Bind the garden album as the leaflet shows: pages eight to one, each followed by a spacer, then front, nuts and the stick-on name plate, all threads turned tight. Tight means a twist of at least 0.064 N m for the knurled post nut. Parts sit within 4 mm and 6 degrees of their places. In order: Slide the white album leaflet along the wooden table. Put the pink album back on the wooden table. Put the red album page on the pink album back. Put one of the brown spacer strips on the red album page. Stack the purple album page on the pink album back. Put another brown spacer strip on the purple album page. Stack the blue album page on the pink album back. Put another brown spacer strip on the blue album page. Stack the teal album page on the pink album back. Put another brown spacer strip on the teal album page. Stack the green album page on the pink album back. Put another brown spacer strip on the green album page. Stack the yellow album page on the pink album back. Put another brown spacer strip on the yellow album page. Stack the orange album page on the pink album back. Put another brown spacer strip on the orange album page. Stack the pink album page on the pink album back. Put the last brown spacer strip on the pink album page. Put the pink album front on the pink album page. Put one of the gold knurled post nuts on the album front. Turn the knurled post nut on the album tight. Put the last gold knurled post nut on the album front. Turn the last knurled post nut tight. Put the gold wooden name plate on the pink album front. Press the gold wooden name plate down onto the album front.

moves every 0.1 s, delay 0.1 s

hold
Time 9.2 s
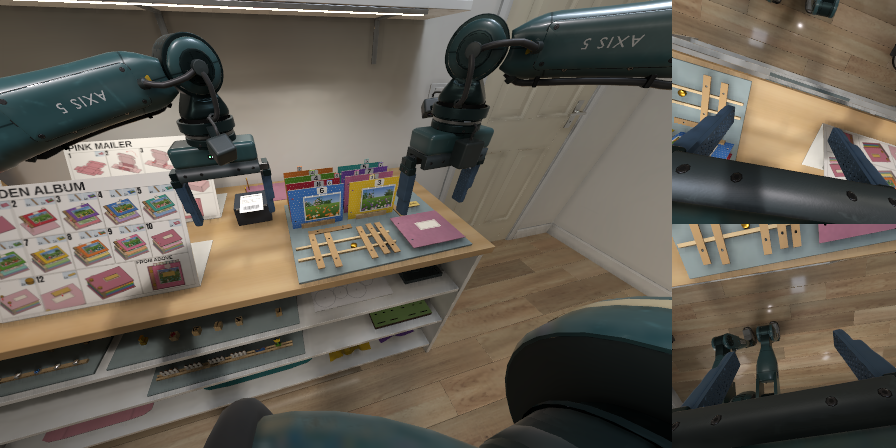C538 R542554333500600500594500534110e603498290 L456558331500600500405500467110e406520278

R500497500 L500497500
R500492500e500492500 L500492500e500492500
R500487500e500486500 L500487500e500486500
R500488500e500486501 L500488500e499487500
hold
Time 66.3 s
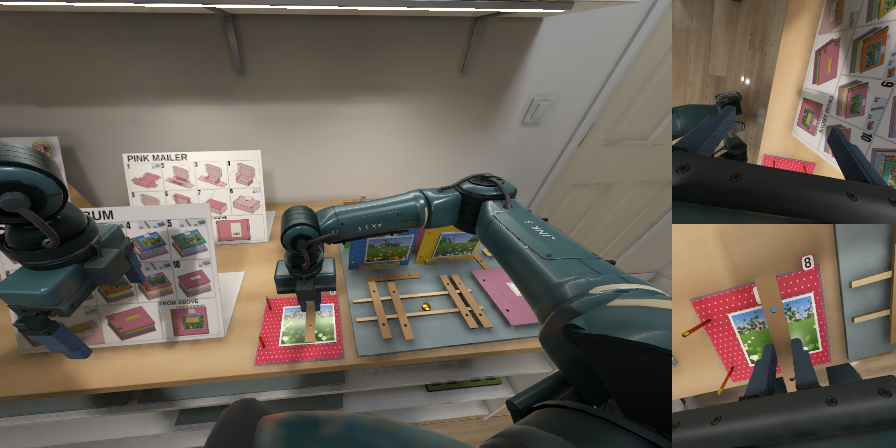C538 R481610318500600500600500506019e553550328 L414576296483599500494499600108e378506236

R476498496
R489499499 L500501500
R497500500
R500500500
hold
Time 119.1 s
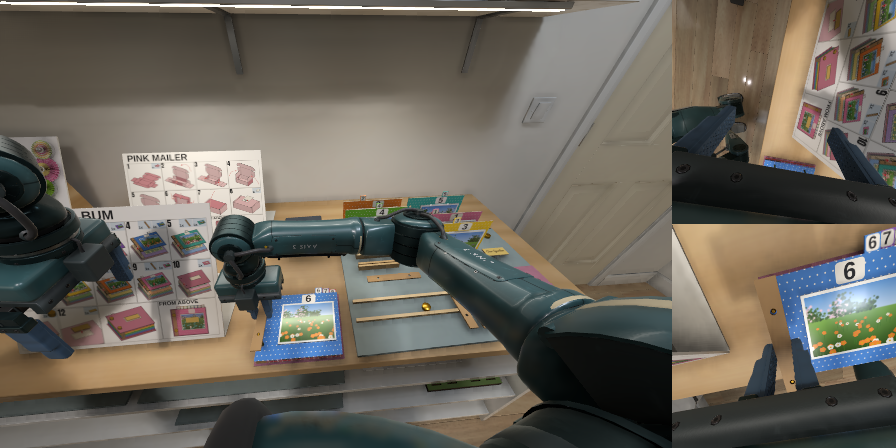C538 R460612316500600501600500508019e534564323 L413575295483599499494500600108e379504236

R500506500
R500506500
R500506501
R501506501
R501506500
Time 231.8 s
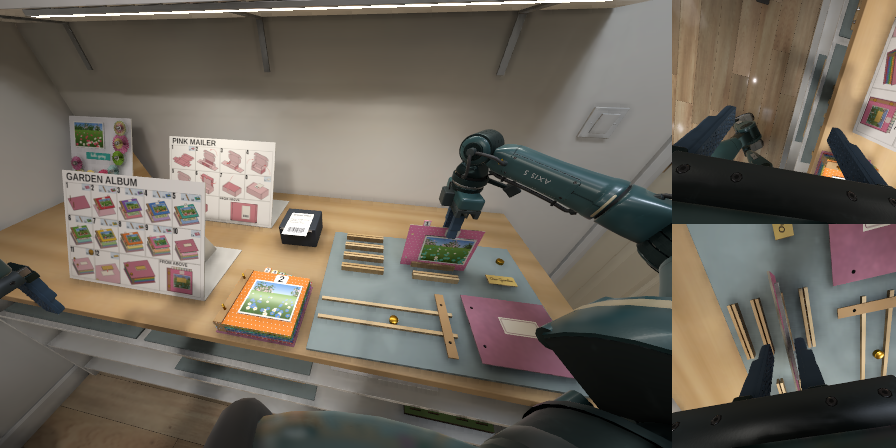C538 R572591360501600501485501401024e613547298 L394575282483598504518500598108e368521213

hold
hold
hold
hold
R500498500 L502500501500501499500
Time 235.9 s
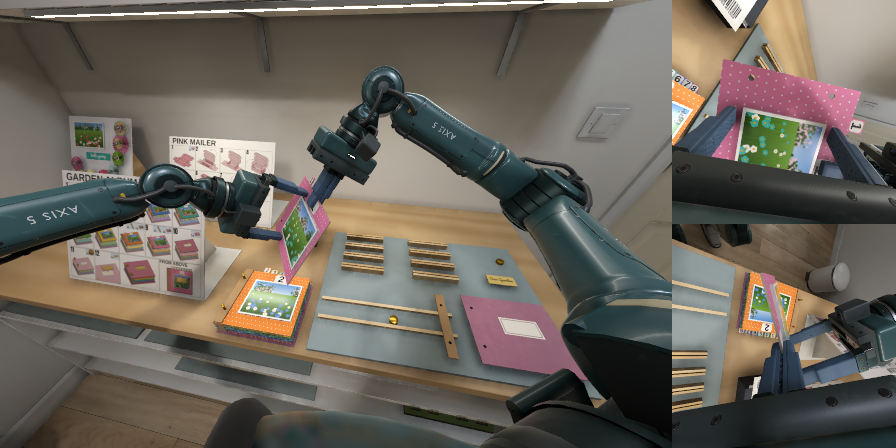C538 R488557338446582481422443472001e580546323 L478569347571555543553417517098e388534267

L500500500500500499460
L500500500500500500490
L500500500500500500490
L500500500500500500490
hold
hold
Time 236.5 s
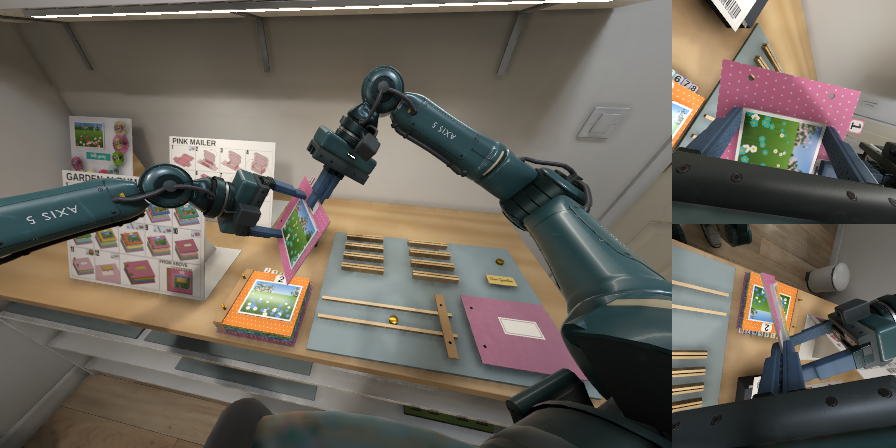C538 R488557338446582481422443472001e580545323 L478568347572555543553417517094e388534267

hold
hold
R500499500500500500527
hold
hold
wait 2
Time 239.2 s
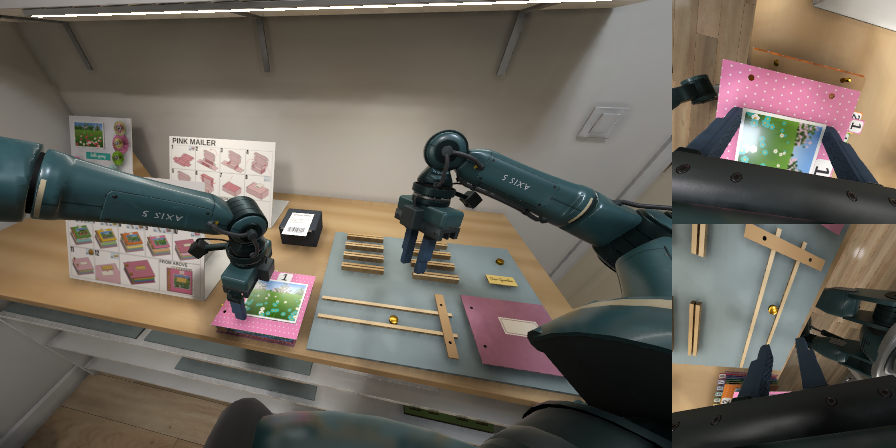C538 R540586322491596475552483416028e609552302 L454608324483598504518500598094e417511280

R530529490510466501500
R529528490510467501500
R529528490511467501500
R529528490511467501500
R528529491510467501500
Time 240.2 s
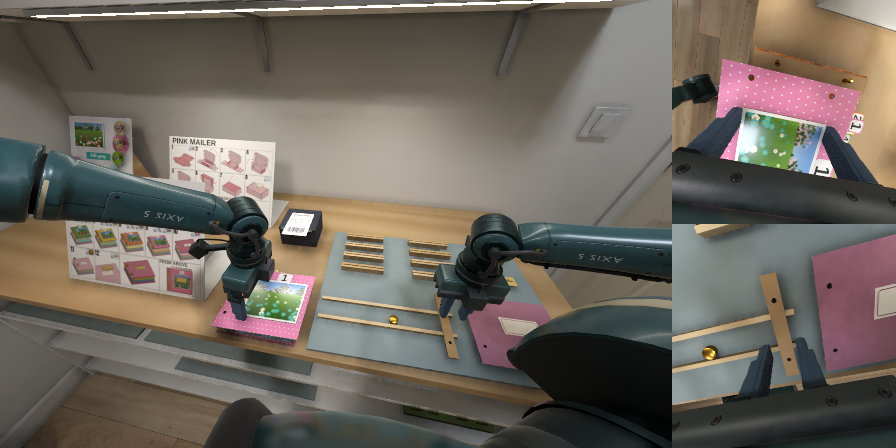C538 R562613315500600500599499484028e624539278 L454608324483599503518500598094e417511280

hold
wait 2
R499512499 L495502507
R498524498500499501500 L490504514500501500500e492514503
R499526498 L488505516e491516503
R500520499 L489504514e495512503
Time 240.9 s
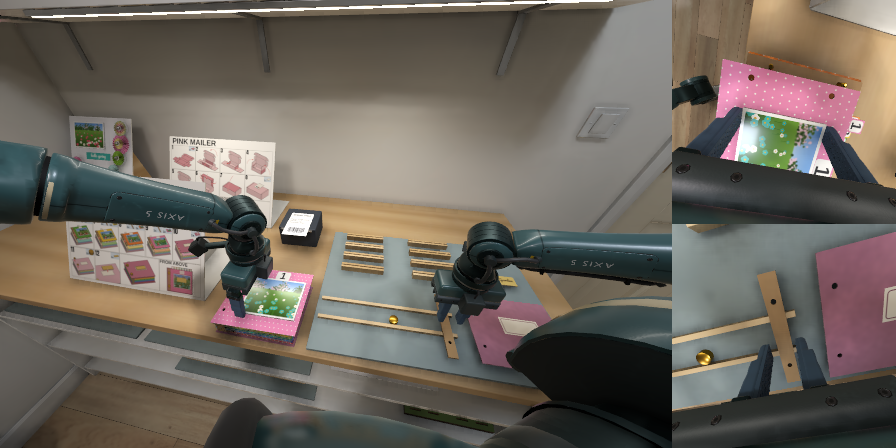C538 R561617315500600500599500485028e624540279 L452608327483599503518500598094e416514281

R500511499 L494502508
hold
L500500500
hold
R500500500500500500472 L500500500
L500501500
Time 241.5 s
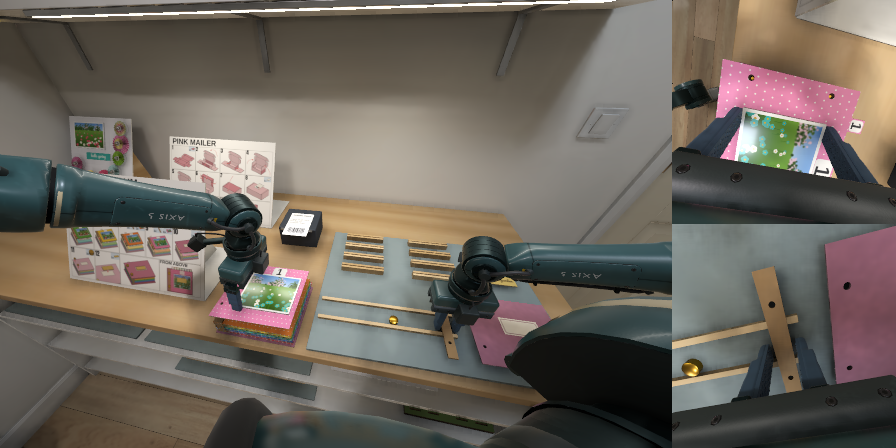C538 R561623314499600500599500485028e623542280 L449610331483599504519500598094e414517281

L500502500
L500504500
L500505500
L500505500
L500505501
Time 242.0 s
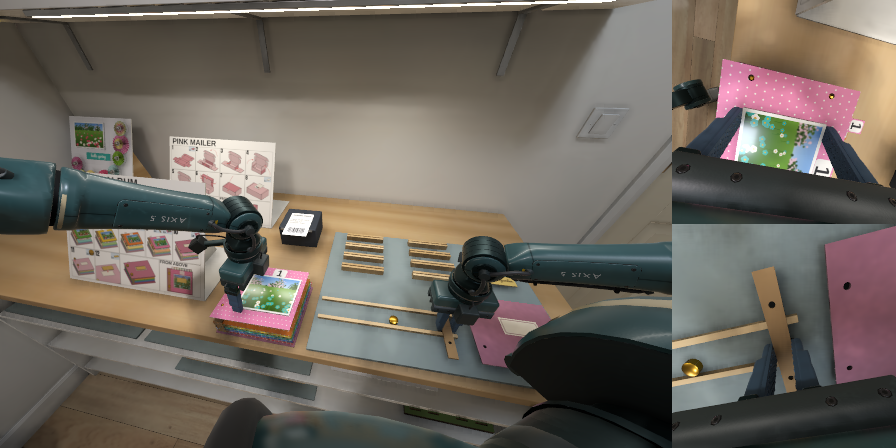C538 R561623314500600500599500485019e623542280 L449612331483599503519500598094e415518282

L500506500
L500506500e498509502
L500499500e500500500
hold
hold
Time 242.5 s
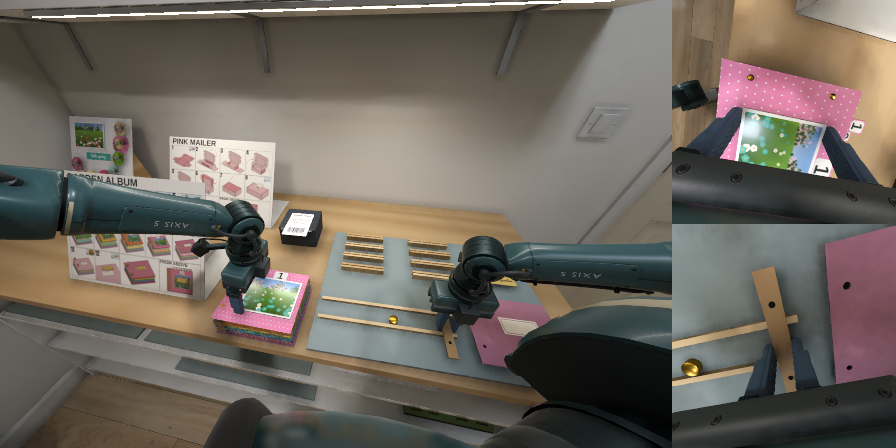C538 R561623314500600500599500485019e623542280 L449612331483598504519500598094e415518282

hold
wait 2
L500501500499501501500
L500503500e498506501
L500505499e496509501
L500506499e495510501
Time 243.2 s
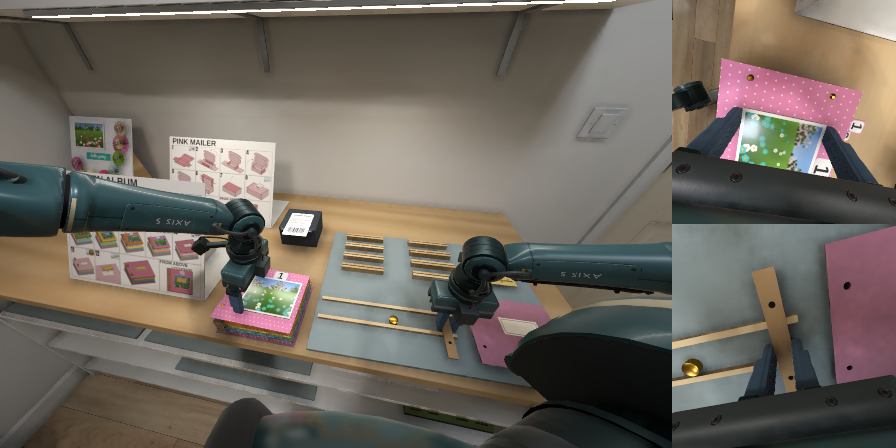C538 R561623314499600500599500485019e623542280 L449613331482598503520501598094e415521282

L500507499e495508500
L500499500500500500500e501498500
L500496500500500501500
hold
hold
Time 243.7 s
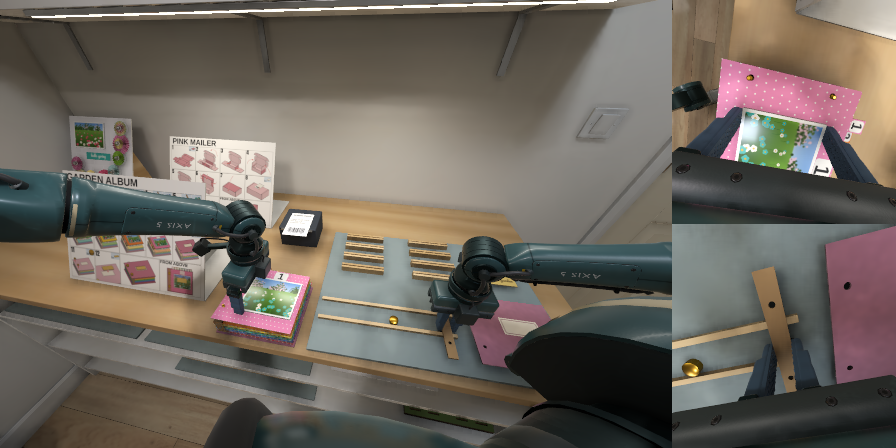C538 R561623314499600500599501485019e623542280 L449613331482598503520501598094e414521282

hold
hold
L500500500500500499500
L500501500
L500502500
L500503500
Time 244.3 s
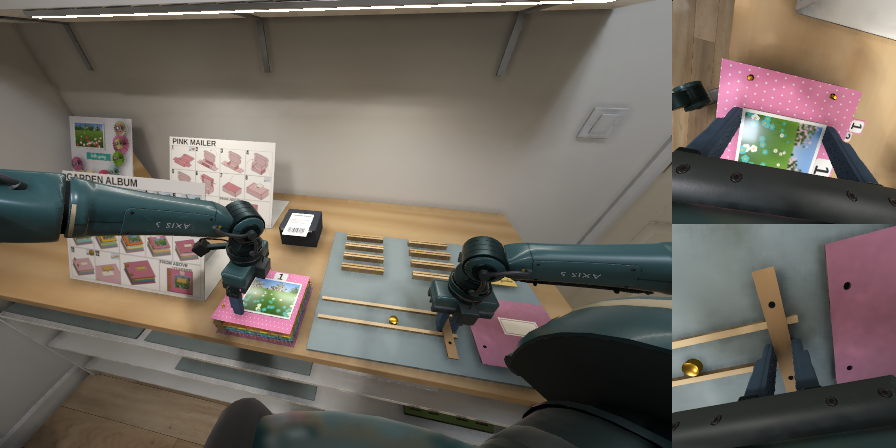C538 R561623314500600500599500485019e623542280 L449614331483598503520501598094e414521282

L500503500501499499500
hold
hold
L500501500500500500514
hold
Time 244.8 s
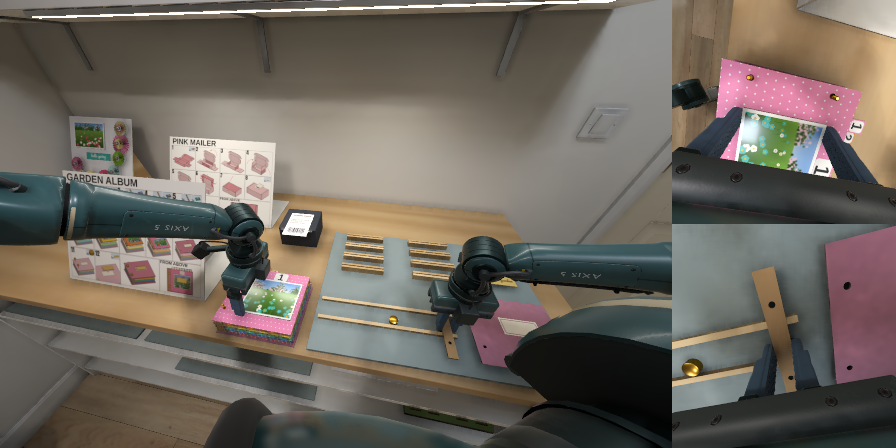C538 R561623314500600500599500485019e623542280 L449615331484599503519500598095e413522282

L500500500
hold
hold
R497493500 L499493499
R492482501 L497482497
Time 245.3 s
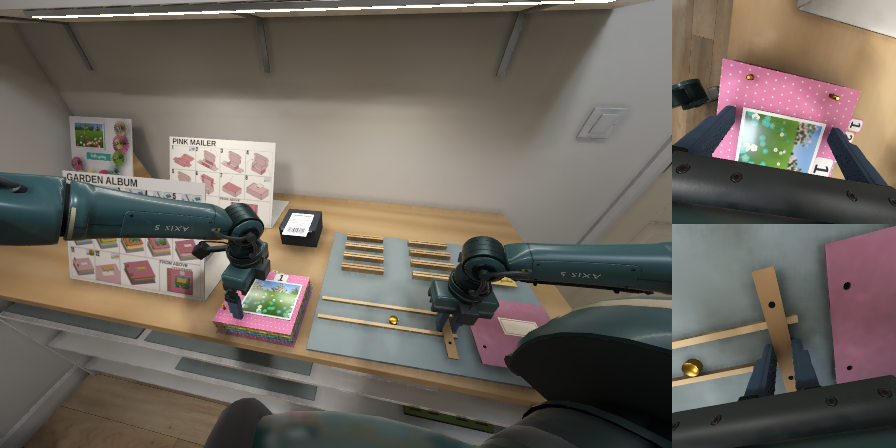C538 R561622314499600500599501485019e623542280 L449614331484599503519500598108e413521282

R478479504 L489474490
R460486506 L478473480
R448493507500501500500 L469475473
R444495508 L465477470
R444496508 L465479468e464488465
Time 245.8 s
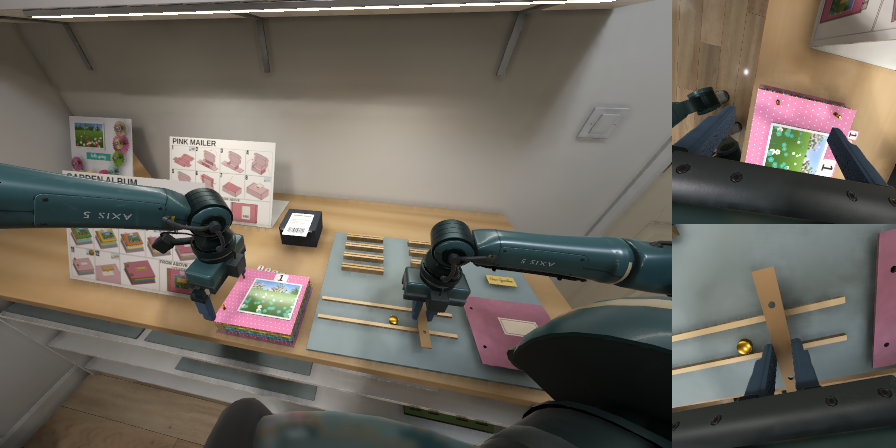C538 R541615317500600500599500484019e613558295 L437601320484599504519499598108e400511270

R444496508 L464480468e462495462
R445496507500501500500 L464480468e465496459
R445496507 L465479468e466501456
R445496508 L465479468e467506454
R444496508e445502527 L464479468
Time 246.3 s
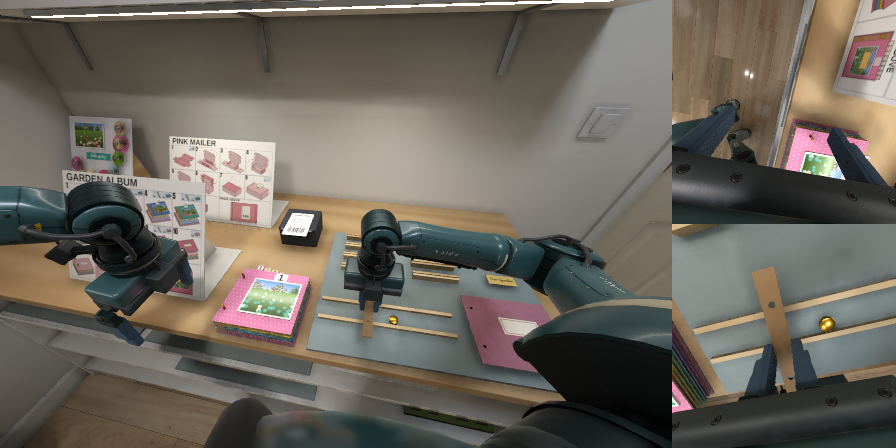C538 R512613322500600500599500483019e586572314 L419590304484599504519499598108e381510248

R444496507e446494525 L464480468e474511451
R445496507501501500500e446495519 L464480468e477517450
R445496507e447493515 L464480469
R445496508e448488512 L466480469
R445496509e448487508 L471483473
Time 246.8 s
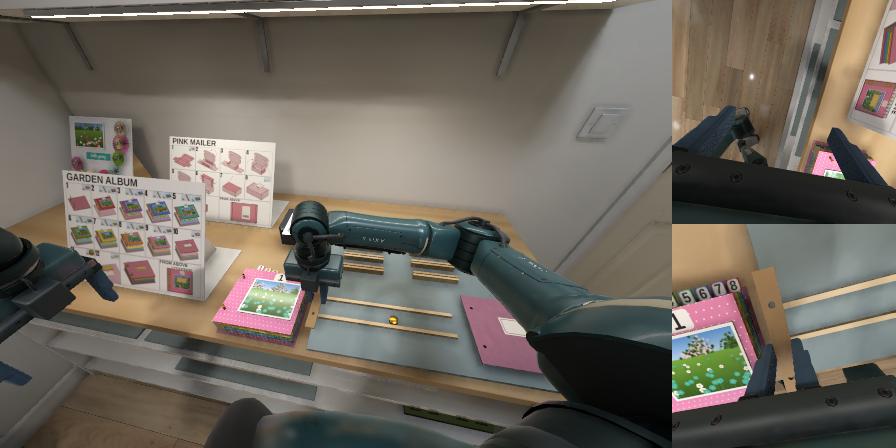C538 R483611326501600500598499482019e557568324 L400579288484599504519499598108e370517221

R445496508500501501500e447491502 L478487480
R445496508e447494497 L486493488
R447496508 L494497495
R455496507
R465497505
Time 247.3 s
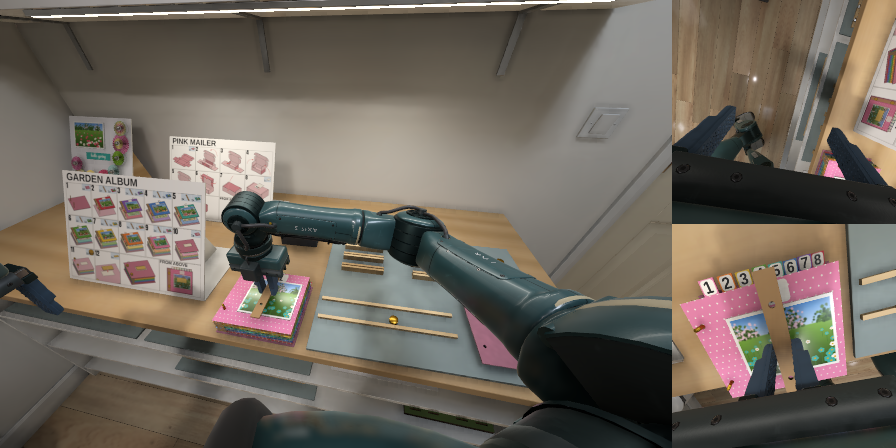C538 R456608330501600500598499481019e530563323 L393575282484599504519499598108e368521212

R478499503
hold
R498500501
hold
hold
R493502500
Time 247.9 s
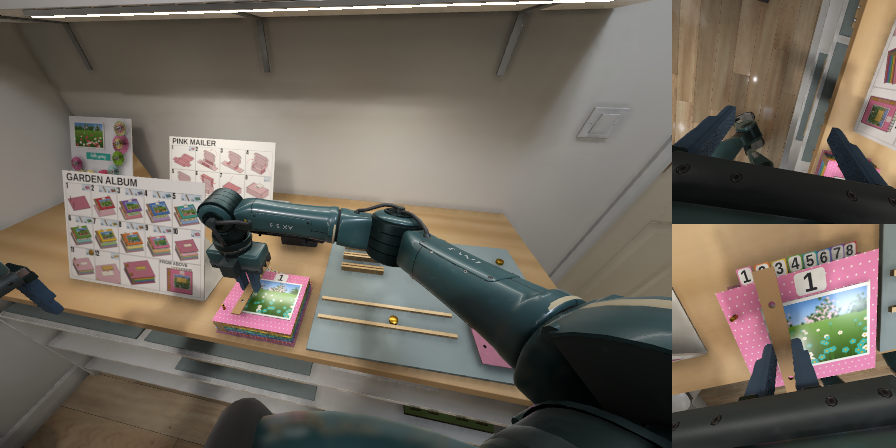C538 R450608331500600500598500481019e524561321 L393575282484599503519500598108e368520213

R480504500
R471505500499500500500
R470505500499499500500
R479503501
R490501501
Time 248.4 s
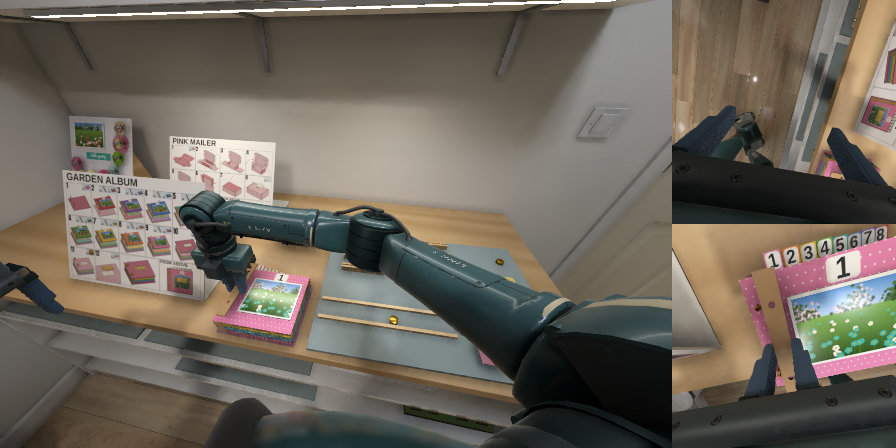C538 R439610331500600498598499482019e511559315 L393575282484599503519500598108e368520213

R498500501
hold
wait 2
R500501499
R500502499501500500500
R500504500
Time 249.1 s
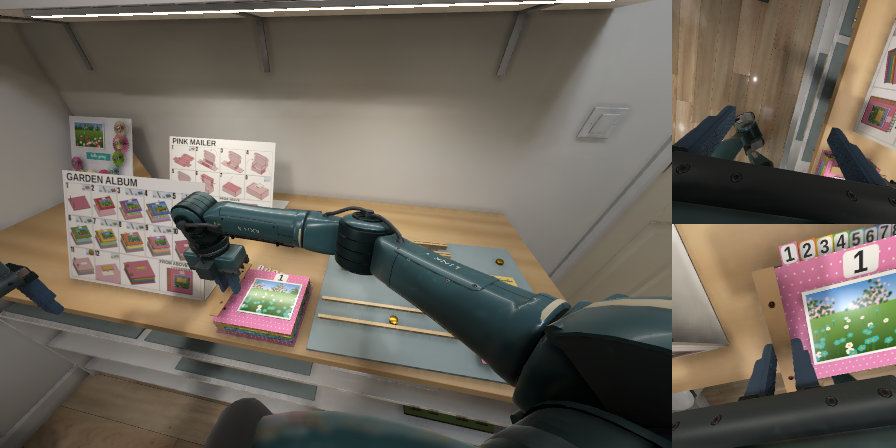C538 R437611331500600499598500482019e511559315 L393575282484599503519500598108e368520213

R500506500
R500506500
R500506500
R500506500
hold
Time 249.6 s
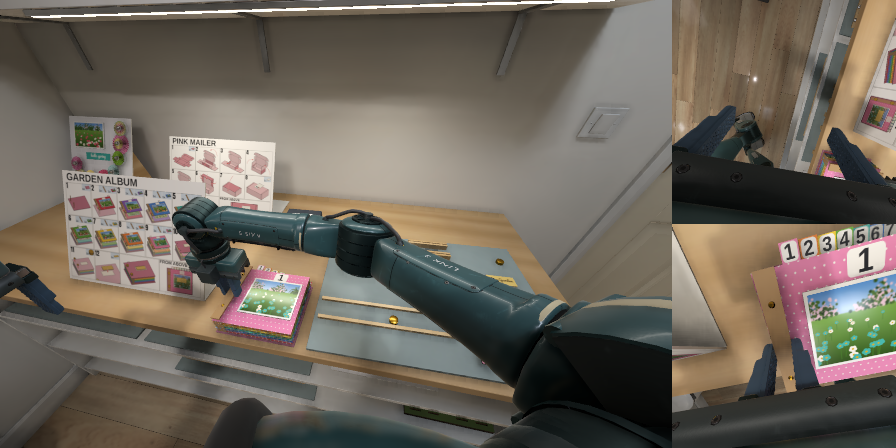C538 R437613331500600500598500482019e511560315 L393575282484599504519500598108e368520213

R500502500
hold
hold
R500500500500500500510
R500500500500500500509
hold
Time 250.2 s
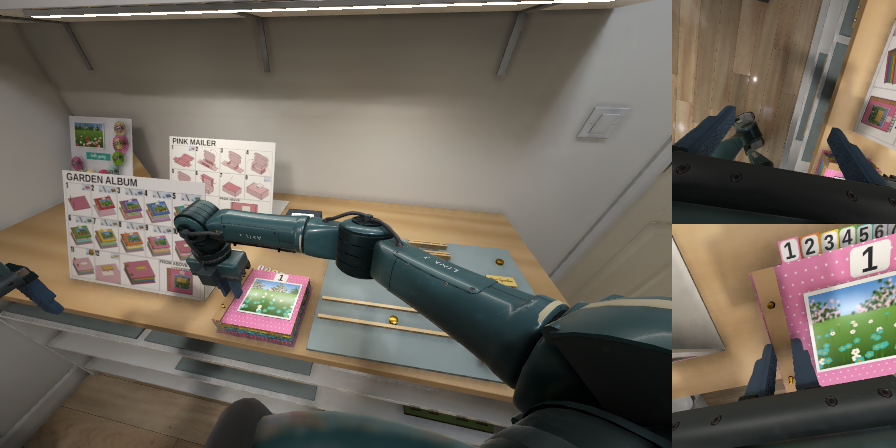C538 R437614331500600500598500482022e511561315 L393575282484599503519500598108e368520213

hold
hold
R500496500
R500489500
R500485500
R500485500
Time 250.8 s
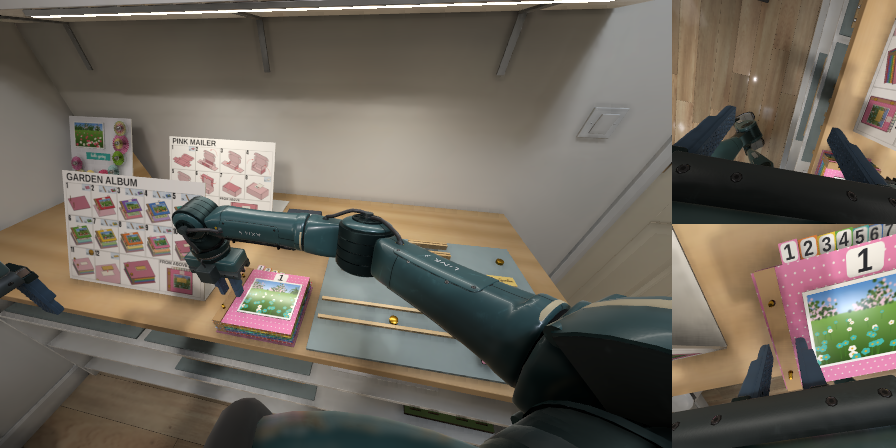C538 R437612331500600500598500482028e511560315 L393575282484599503519500598108e368520213

R500490500
R500495500
hold
hold
hold
B499501497
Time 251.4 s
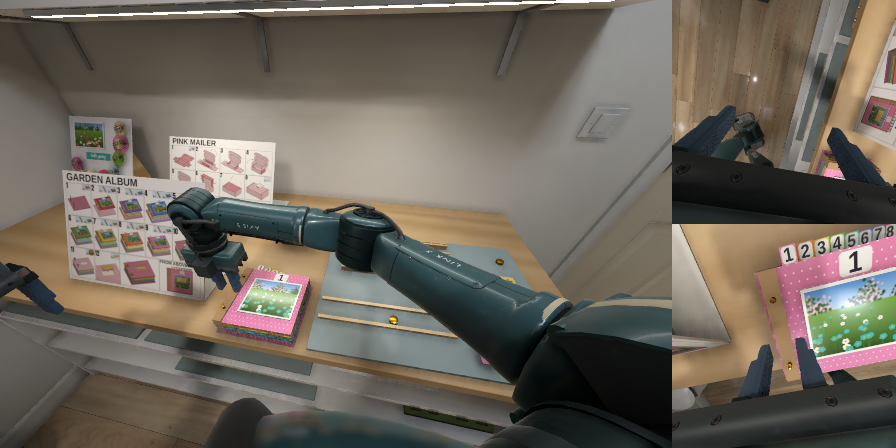C538 R437608331500600500598500482028e511558316 L393575282484599503519500598108e368520213

B498502491
B495504481
B493506471
B490508461
B488510453
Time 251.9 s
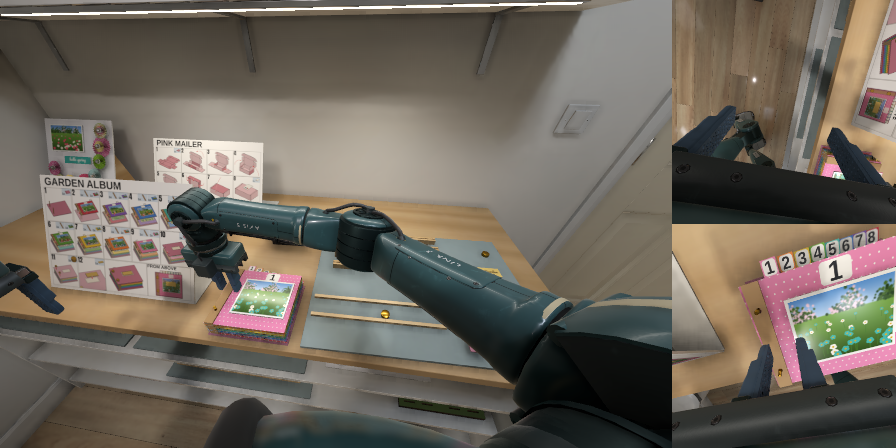C538 R437608331500600500598500482028e511558315 L393575282484599503519500598108e368520213

B486512445
R500500500 B484514438
B483516432
B481517426
B481518422
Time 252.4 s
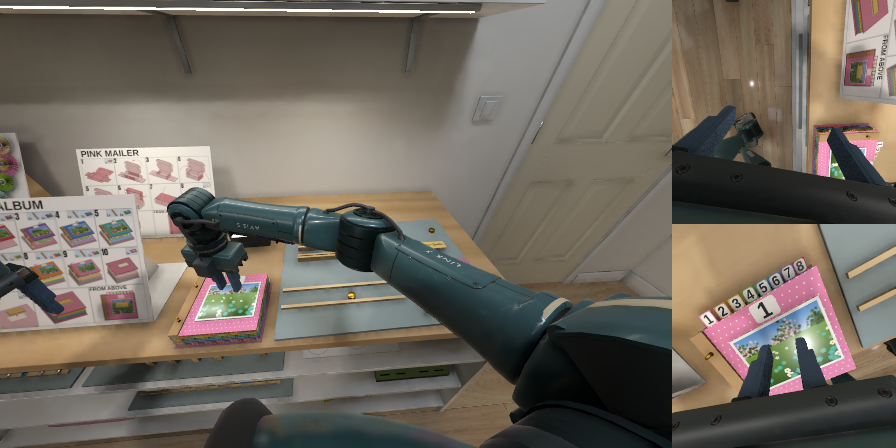C538 R437608331500600500598500482028e509558317 L393575282484599503519500598108e369520210

B480519419
B480519417
B479519415
B479519415
B479519417
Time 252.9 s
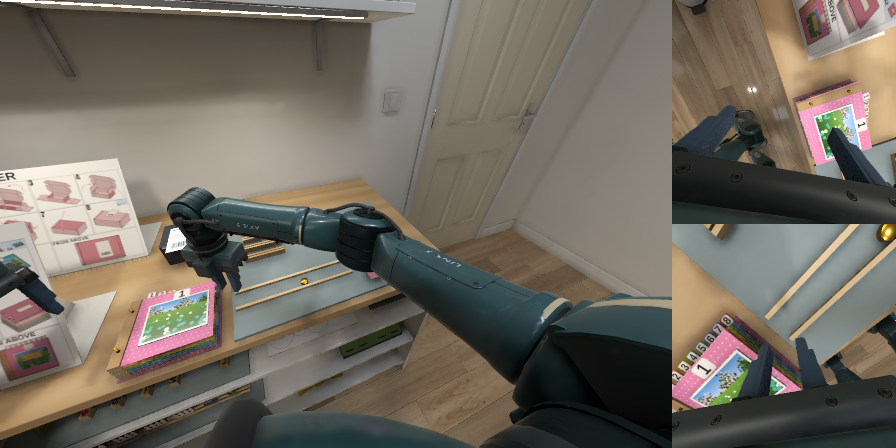C538 R437608331500600500598500482028e511558315 L393575282484599503519500598108e368520213

B480519421
B481518424
B483516429
B484514435
B486513442
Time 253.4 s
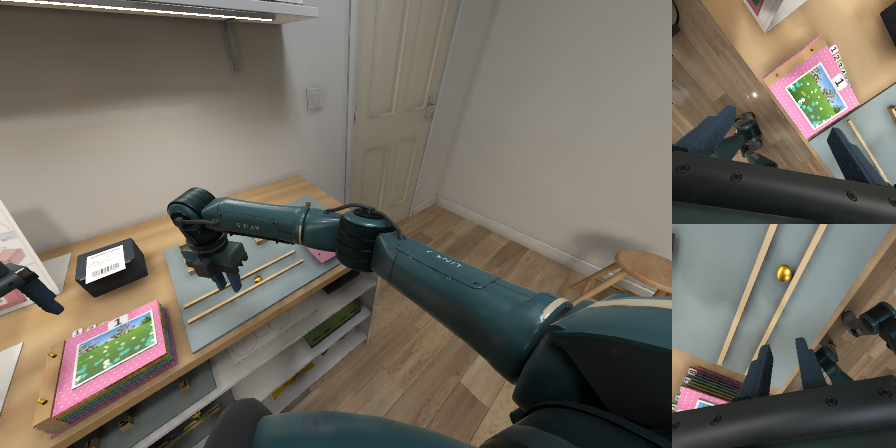C538 R437608331500600500598500482028e511558315 L393575282484599503519500598108e368520213

B487512449
B489510457
B491507466
B494505476
B497503486
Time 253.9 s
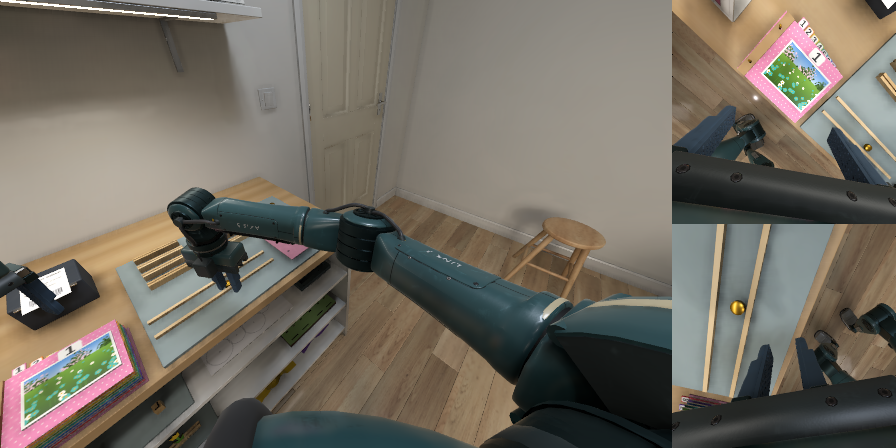C538 R437608331500600500598500482028e511558316 L393575282484599503519500598108e368520213

hold
hold
hold
hold
R503497504503508501528
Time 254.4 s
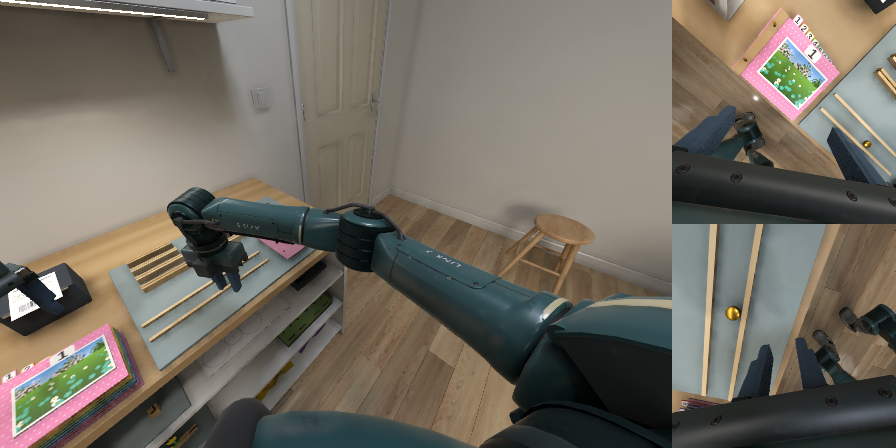C538 R437608331500600500598500482028e511558315 L393575282484599503519500598108e368520213

R507494509507516502500
R512491514511524504500
R514489516512530505500
R516488518513533506500
R517488518513533507500
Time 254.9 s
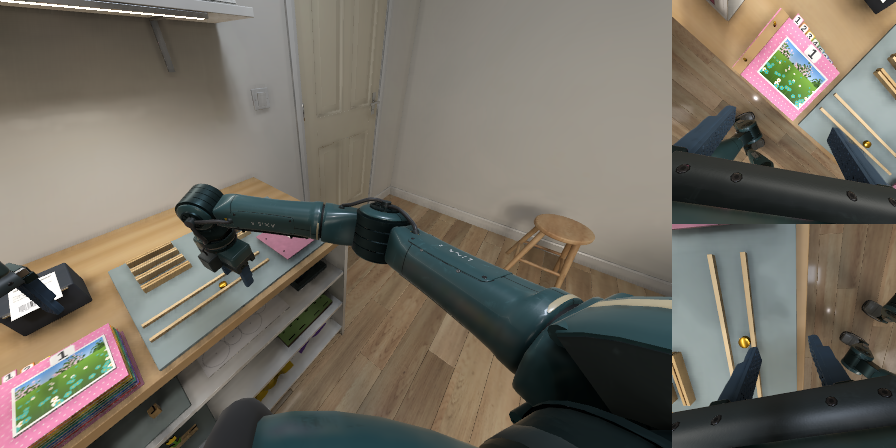C538 R443603338497598518581513443056e520557320 L393575282484599504519500598108e368520213

R518489519513533509500e519505507
R518490519512533510500
R519491520512533512500
R519491520512532513500
R520493520511531516500
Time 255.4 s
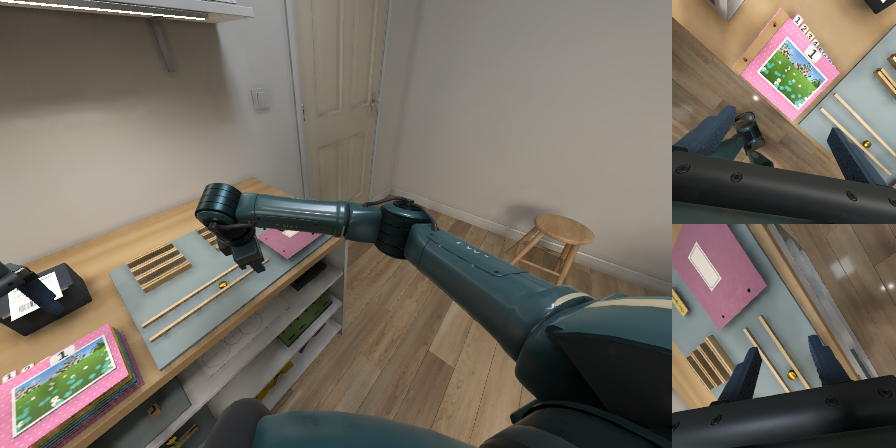C538 R453598348496591542532541415056e530559324 L393575282484599504519500598108e368521213

R520494521511530518500
R521496522511528521500e528504505
R521497522511527522500e530504504
R521498522511526524500
R521498522510525525500e530510500
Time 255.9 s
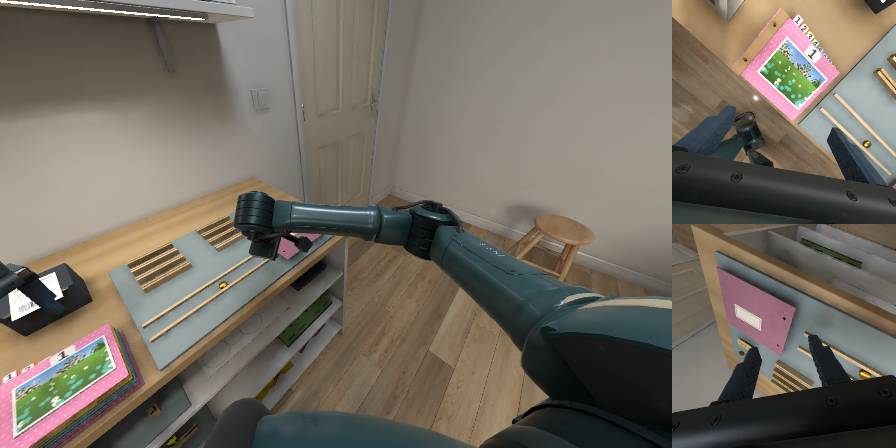C538 R463596358491579560476557421056e541562325 L393576282484599504519500598108e368521213

R522498522507523527500e533506500
R522498522505521529500e535510497
R521499522503518531500e536516493
R520499521501516533500
R520499520500514534500
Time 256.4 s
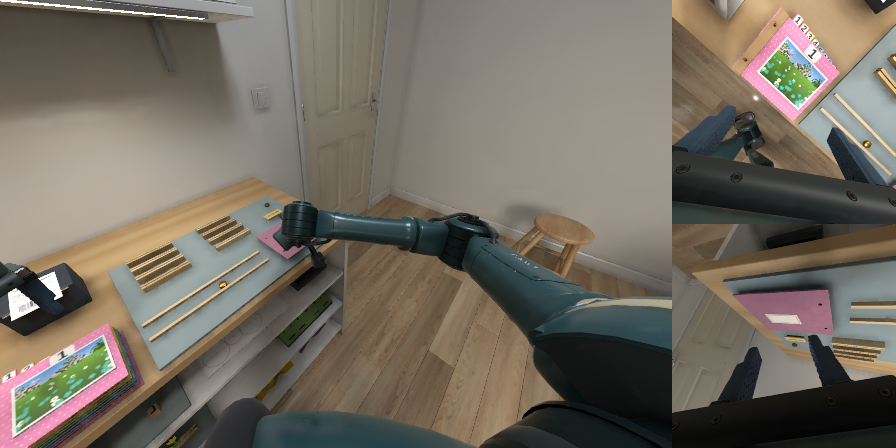C538 R475594370477564574420531448056e562570323 L393575282484599504519500598108e368520213

R519499520498513534500
R519499520497511534500
R518499519496510533500e534499489
R515500514496508526500e528488495
R511500510496505519500e519490497
